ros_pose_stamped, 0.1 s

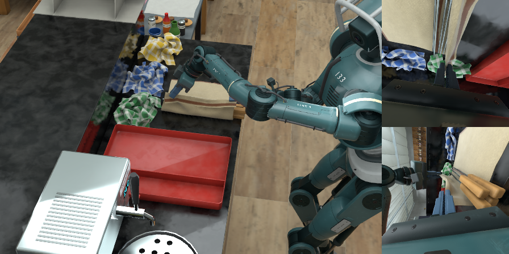R 457 -18 84, 99 1 -16, -15 -36 -92, 2. L 670 -12 88, 52 1 -85, 0 100 1, 6. Base. Camera 372 1545 1359, 11 -73 -67, -99 -16 1
right_pose: {position: {x: 0.4573, y: -0.0176, z: 0.0844}, orientation: {x: -0.629, y: 0.429, z: -0.532, w: 0.370}}
right_gripper: {position: 0.0024}
left_pose: {position: {x: 0.6699, y: -0.0124, z: 0.0876}, orientation: {x: 0.001, y: 0.963, z: 0.004, w: 0.270}}
left_gripper: {position: 0.0057}
base: {forward: 0.0000, left: 0.0000, turn_left: 0.000}

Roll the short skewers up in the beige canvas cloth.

right_pose: {position: {x: 0.4568, y: -0.0331, z: 0.0832}, orientation: {x: -0.590, y: 0.472, z: -0.510, w: 0.412}}
right_gripper: {position: 0.0041}
left_pose: {position: {x: 0.6692, y: -0.0265, z: 0.0875}, orientation: {x: 0.000, y: 0.960, z: 0.001, w: 0.278}}
left_gripper: {position: 0.0055}
base: {forward: 0.0000, left: -0.0001, turn_left: 0.000}
